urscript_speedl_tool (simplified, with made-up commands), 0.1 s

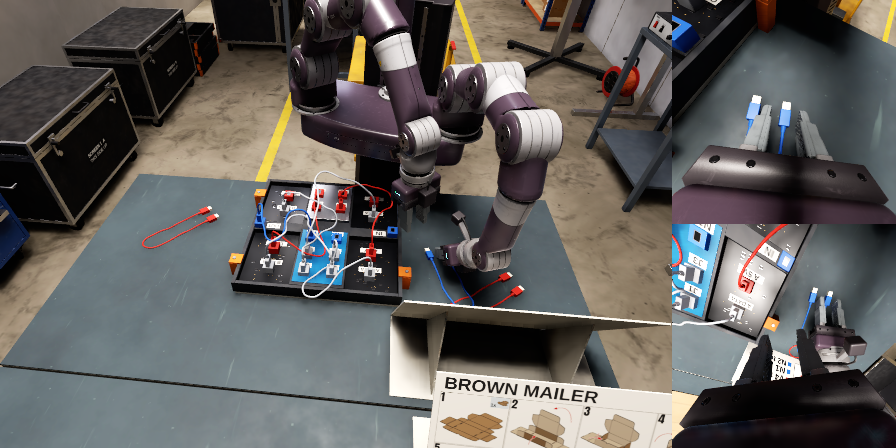R 175 646 690, 8 100 3, 84 -9 54, 36. L 293 815 751, -16 71 69, 98 0 22, 36. Base. Camera 837, 0 69 72, 100 0 0

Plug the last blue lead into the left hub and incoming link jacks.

right: speedl(in_tool([0.000, 0.000, 0.000, 0.00, 0.00, 0.00]), a=5)
right: rq_move(158)
left: speedl(in_tool([-0.016, 0.001, 0.015, 0.00, 0.00, 0.00]), a=5)
left: rq_move(158)
set_base([0.000, 0.000, 0.00])
